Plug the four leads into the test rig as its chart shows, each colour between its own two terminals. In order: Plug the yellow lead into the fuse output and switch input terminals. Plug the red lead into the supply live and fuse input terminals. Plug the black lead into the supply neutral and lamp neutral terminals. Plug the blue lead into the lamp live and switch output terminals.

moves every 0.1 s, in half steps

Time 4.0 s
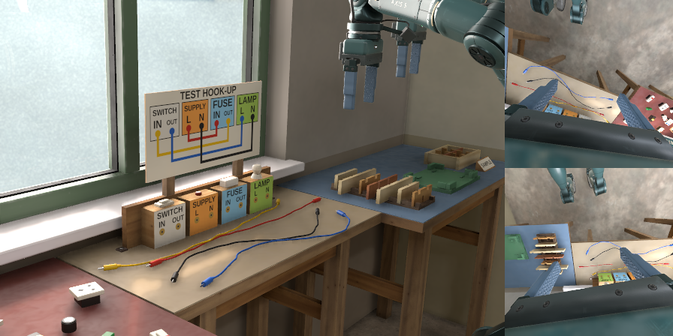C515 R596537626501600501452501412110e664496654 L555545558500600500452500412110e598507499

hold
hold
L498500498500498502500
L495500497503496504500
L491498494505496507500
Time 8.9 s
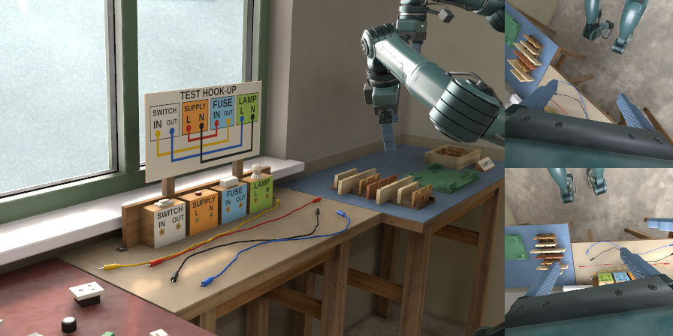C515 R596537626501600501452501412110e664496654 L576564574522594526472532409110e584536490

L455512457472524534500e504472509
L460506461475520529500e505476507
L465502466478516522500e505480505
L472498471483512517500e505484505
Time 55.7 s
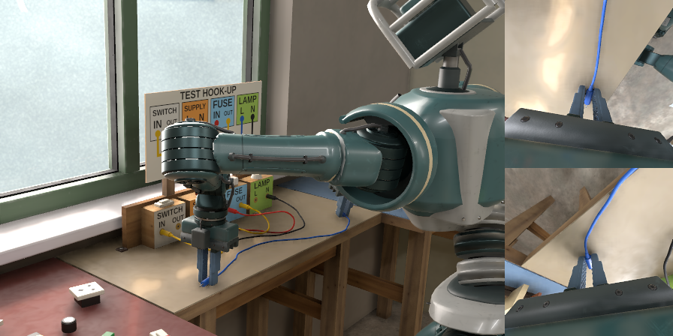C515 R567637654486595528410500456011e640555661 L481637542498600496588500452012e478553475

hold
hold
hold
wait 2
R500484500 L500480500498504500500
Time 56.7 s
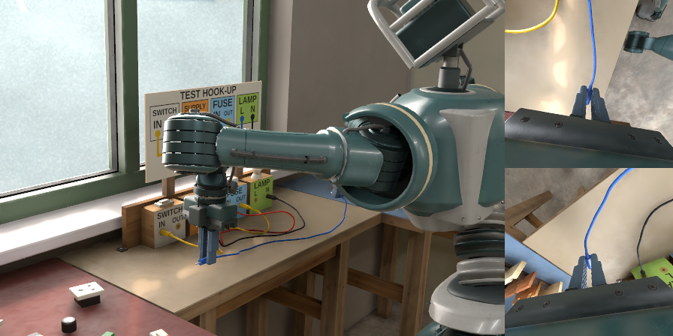C515 R561621653483595526416500446009e641550661 L480625544496600496571500429010e478549474

R402452498500474500500 L488456533500564500500
R389478496500474500500 L482466544500564500500
R387498495500474500500 L480476555500564500500e492480544
R392518500500474500500 L477484561502564500500
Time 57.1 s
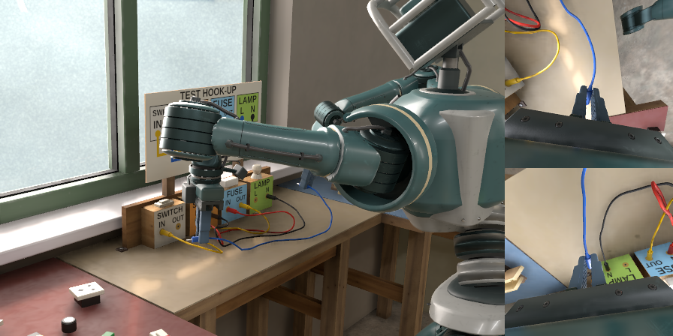C515 R537618653479595522429501430009e621544662 L476618554495600498530499404010e477545481

R403534502500476502500 L474490566502566500500
R432536505500486502500 L474496568500564500500
R462530505500494502500 L476500568500564502500
R482518503 L477506563502564502500
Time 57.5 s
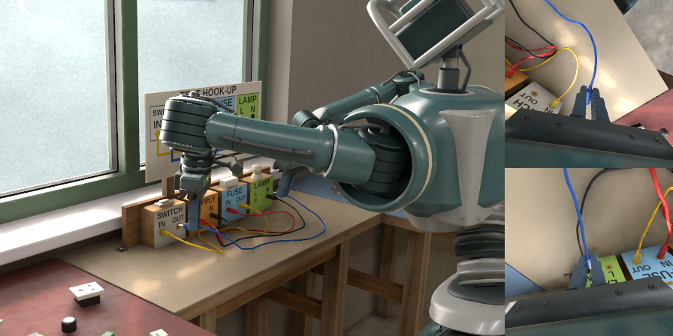C515 R524625653476595520436500424009e607548660 L471617569495600500481499402010e476545494

R492508501 L477514561502564502500
R498504500 L478522559502564502500
L481528552500558500500
L485530539500540500500e503512540
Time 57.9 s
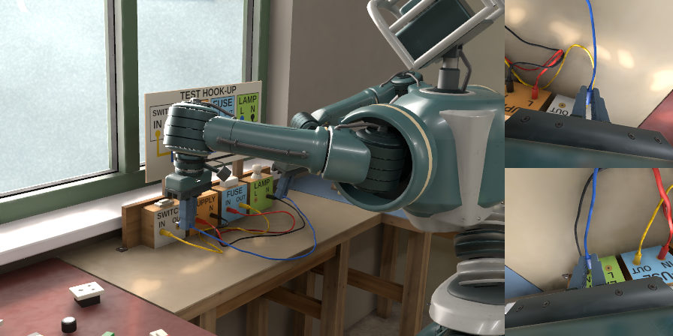C515 R524625653476595520436500424010e606549660 L466623582496600503439500421010e476550508

L489526528500520502500e504510530
L495516515500508502500e502510520
L497506507e501502506
L498502502
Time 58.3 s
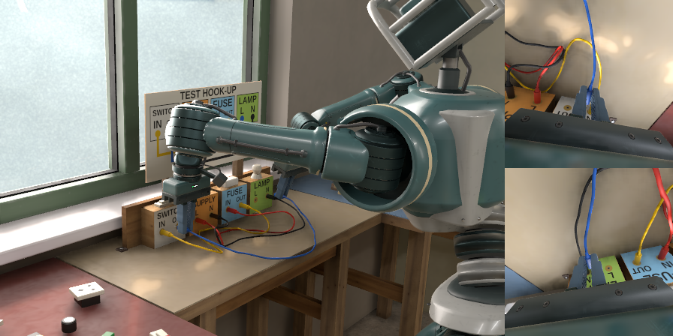C515 R524625653476595520435500424010e606549660 L465625584496600503436499423010e476551510

hold
hold
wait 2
R484508489500498500500 L511508516500502498500
R469518477 L520516531
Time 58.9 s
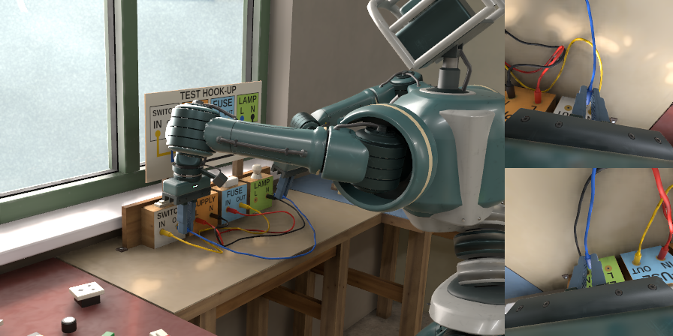C515 R523626652476595520436500423010e605549660 L466626585496600503436500423010e476552512

R463520476 L517518537500502498500
R465516484498498500500 L509514537500500498500
R469510498 L499508529
R477504508500500500500 L489504518
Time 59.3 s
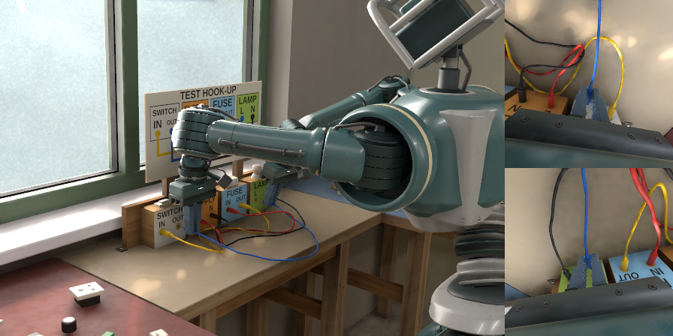C515 R515630649476595519437500423010e597552657 L468629593497600502436500423010e478554520

R484500511 L484500513
R488498510 L486500511
R488498512 L488500510
R488500510 L488498510
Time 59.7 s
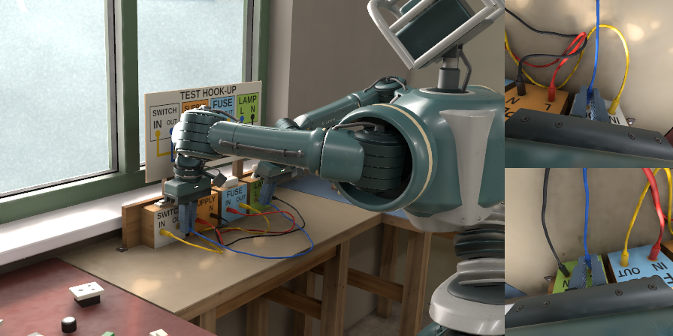C515 R512630652477595519436500423010e594552656 L465629595497600502436500423010e479555522

R491500508
hold
hold
R495498505 L495498505
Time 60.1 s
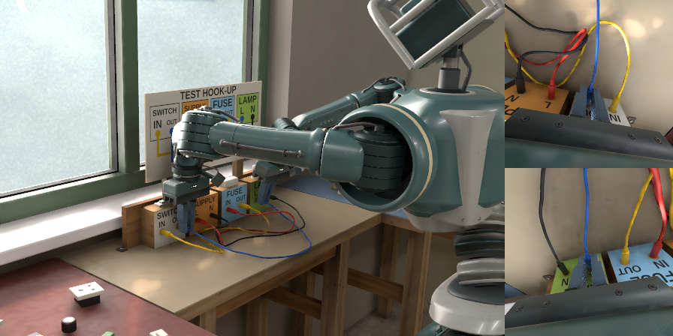C515 R511630652477595519436500423010e594552656 L464629596498600502436500424010e479556523

R491498508503500504500 L491498508502500502500
R488498510 L490498510
R488496510503500504500e495492497 L490498510503500504500
R490496510503500504500 L489496508
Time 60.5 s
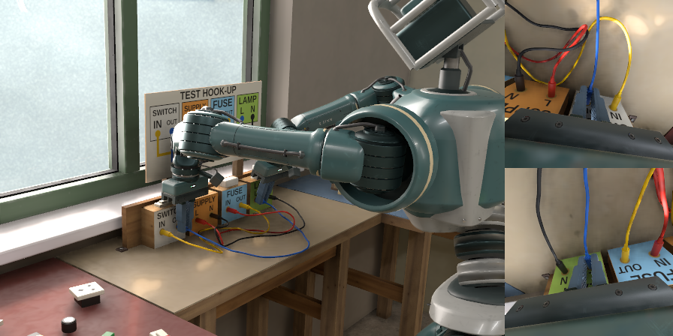C515 R510630653476595520436500423010e593552656 L463629597497600502436500424010e479556524

R488496512503500506500 L488496510505500503500
hold
hold
R491498508502500502500 L493496507502500502500
R496498503500500500500 L496498503
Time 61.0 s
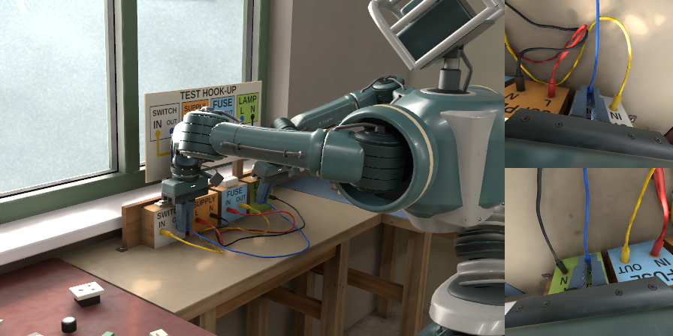C515 R510630653476595520436500423010e593552656 L463629597497600502435500424010e479556524

R498498500 L498498502502500500500
R500500500500500500500 L500500500500500500500
R500500500 L500500500500500500500
hold
hold
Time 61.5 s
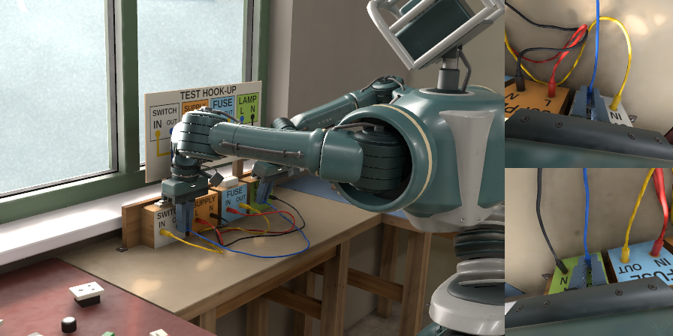C515 R510630653477595520436500423010e593552656 L463629597497600502435500424010e479556524

R498500500 L500500502
R496500503500500500516 L498500502500500500516
hold
L498500502
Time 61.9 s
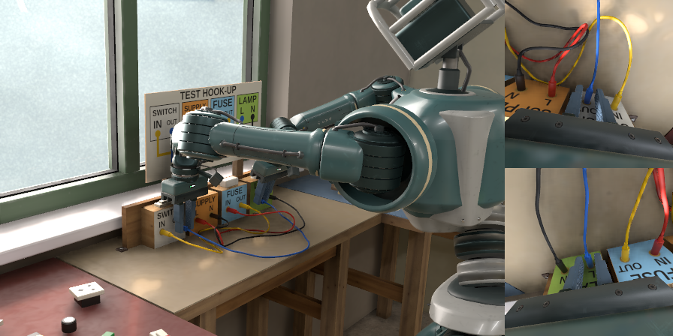C515 R510630653477595520436500423026e593552656 L463629597497600502435500424026e479556524

hold
R502496498 L502496498
R509476492 L507474493
R521450490 L513448481
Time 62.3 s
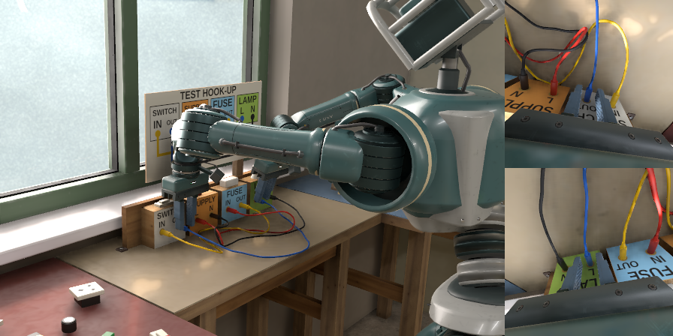C515 R511626652477595520436500423026e593551656 L464625596497600502435500424026e479555523

R548426495 L514426457
R572416503 L510416431
R590422516 L499422409e488452403
R602432526 L491432396500500502500e494460389
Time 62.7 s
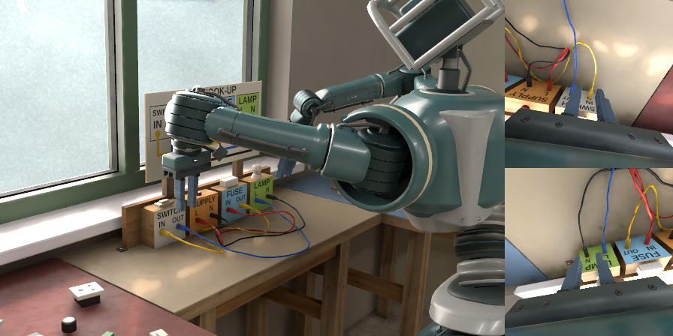C515 R528609655476595520436500423026e610542660 L465609580497600503435500424026e476545507

R606440531 L488440392e500474390
R601446530 L487444397500500500500e507484395
R582458523 L489456417e509492419
R556470516 L493470442e510494443
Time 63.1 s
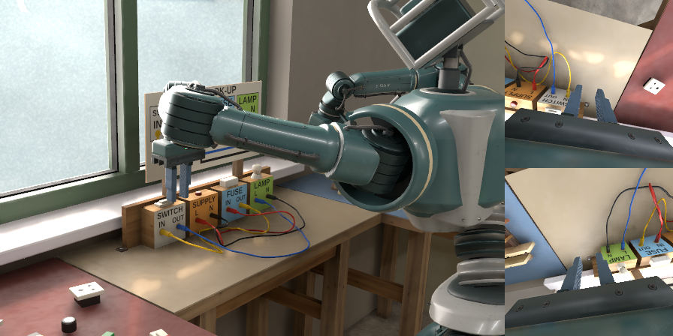C515 R547598660476595520436500423026e633541660 L463598560496600504435500424026e477541485

R528486509 L497486472
hold
hold
hold
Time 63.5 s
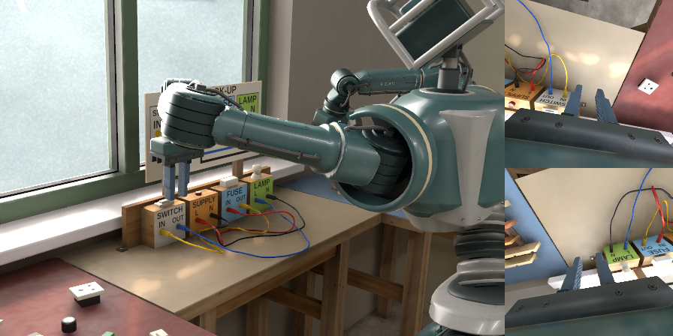C515 R549597661476595520436500423026e637541660 L463597558496600503435500424026e478540482

hold
hold
hold
hold
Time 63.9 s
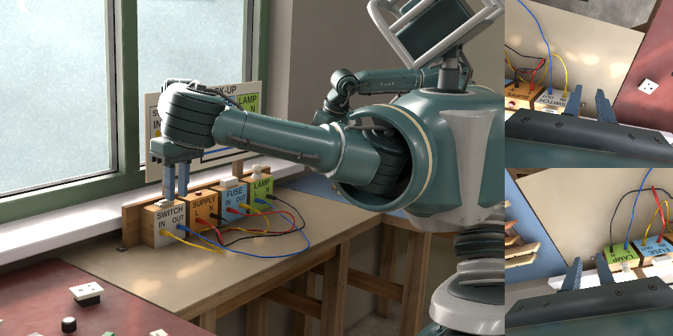C515 R549597661477595520436500423026e636541660 L463597558496600503435500424026e478540482

hold
hold
hold
hold
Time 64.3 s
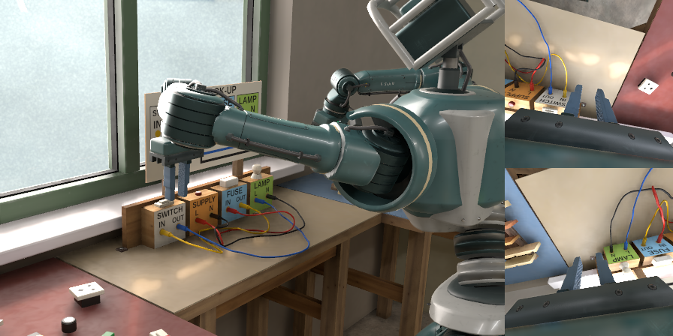C515 R549597661477595520436500423026e636541660 L463597558496600503435500424026e478540482

done
